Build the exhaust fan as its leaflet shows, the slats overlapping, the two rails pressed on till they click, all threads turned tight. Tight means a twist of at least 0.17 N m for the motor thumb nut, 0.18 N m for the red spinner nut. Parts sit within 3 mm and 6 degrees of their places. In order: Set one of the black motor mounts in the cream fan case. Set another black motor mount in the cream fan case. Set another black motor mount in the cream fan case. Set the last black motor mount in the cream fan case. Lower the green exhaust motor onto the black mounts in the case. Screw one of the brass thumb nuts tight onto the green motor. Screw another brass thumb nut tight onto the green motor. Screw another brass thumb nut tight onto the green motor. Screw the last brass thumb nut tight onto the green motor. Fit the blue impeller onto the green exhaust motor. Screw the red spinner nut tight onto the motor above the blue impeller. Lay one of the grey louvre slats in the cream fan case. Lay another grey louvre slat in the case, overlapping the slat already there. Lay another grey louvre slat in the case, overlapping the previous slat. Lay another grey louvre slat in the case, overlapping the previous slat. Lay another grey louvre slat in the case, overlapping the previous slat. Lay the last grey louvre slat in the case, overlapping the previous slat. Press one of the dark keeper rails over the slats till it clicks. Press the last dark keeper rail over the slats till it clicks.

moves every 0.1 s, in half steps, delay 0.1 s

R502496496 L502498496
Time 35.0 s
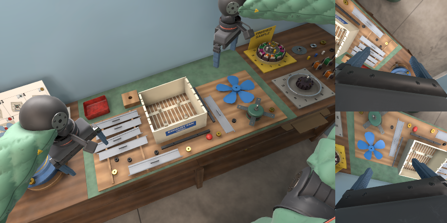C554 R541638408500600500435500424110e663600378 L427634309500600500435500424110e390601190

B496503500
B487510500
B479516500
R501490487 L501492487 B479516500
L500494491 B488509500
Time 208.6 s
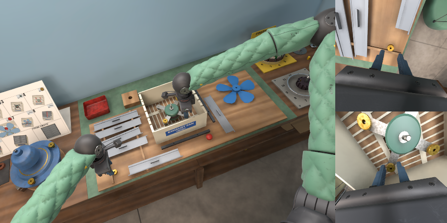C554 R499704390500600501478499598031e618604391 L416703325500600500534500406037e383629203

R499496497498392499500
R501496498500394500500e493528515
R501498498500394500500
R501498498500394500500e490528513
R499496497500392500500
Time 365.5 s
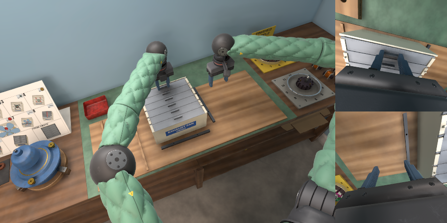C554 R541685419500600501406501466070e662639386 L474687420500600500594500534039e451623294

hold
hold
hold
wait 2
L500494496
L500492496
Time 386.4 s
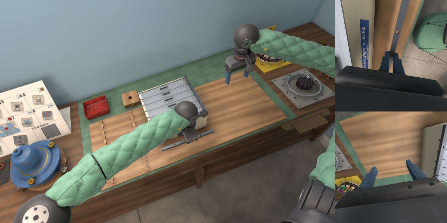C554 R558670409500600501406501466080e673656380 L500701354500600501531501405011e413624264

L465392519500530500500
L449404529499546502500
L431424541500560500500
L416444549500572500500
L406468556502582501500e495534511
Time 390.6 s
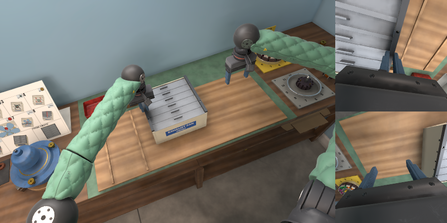C554 R558670409500600501406501466080e673656380 L453686387500600500406500466011e411636267

L502508496
L500508496
L499512497
L499518497
L501522498
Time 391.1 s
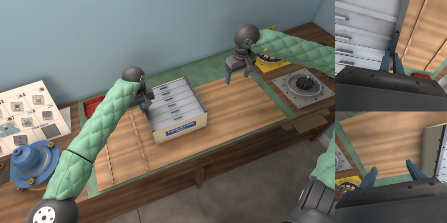C554 R558670408500600501406501466080e673656380 L453687387500600500406500466011e411637267

L502526496
L502530496
L500534496
L499498497
hold
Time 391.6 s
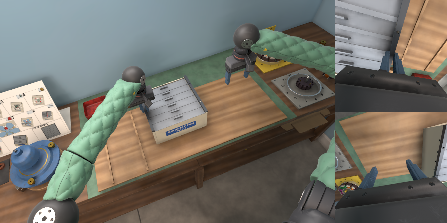C554 R558670408500600501406501466080e673656380 L453687387500600501406500466011e411637267

hold
hold
hold
hold
L500496496
L500494496
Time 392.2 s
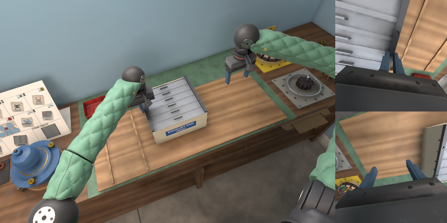C554 R558670409500600501406501466080e673656380 L453687387500600500406500466011e411637267

hold
hold
hold
L502494496500500500510
hold
hold
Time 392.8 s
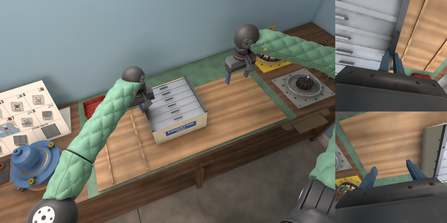C554 R558670409500600501406501466080e673656380 L453687387500600501406500466021e411637266

hold
L499490497
L499474497
L500460496
L500452496
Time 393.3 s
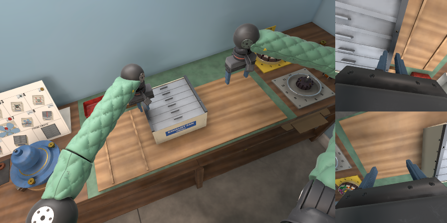C554 R558670409500600501406501466080e673656380 L453684387500600500406500466021e411635266

L488456488
L467464472
L443472452
L427476438
L416480428
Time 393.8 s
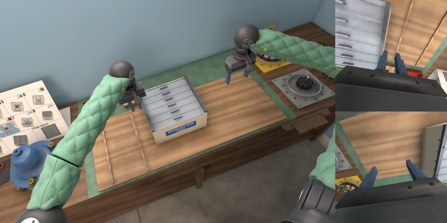C554 R558670409500600501406501466080e673656380 L444674380500600500406500466021e408631260

L413482425e458500434
L418486429500500500540e463500437
L421486433500500500540
L436490444500500500540
L455492459500500500540
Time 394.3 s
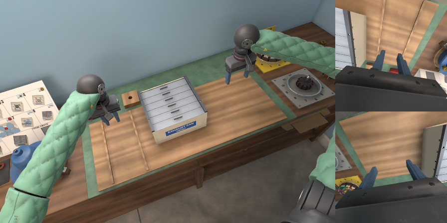C554 R558670409500600501406500466080e674657380 L422671362500600501406500466045e395630240

R501498498 L475494478497500501525
L492496490
L500496496500500500500
hold
hold
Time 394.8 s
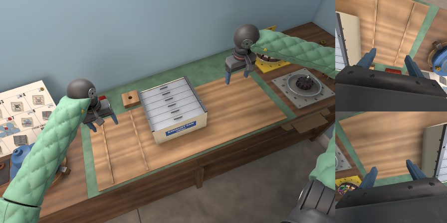C554 R558671409500600501406500466080e673657380 L417670358500600500406500466080e392631234

hold
L501498498
hold
hold
hold
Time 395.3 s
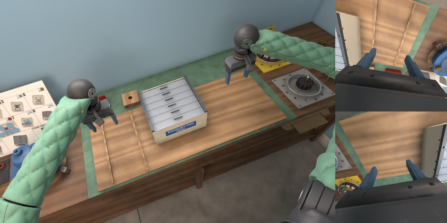C554 R558671409500600501406501466080e673657380 L417670358500600500406500466080e392631234

hold
hold
hold
hold
hold
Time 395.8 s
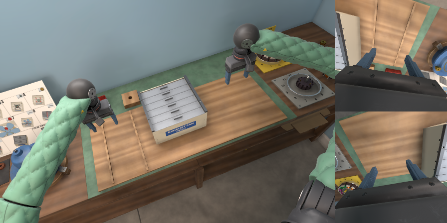C554 R558670409500600501406501466080e673657380 L417670358500600500406500466080e392631234

done
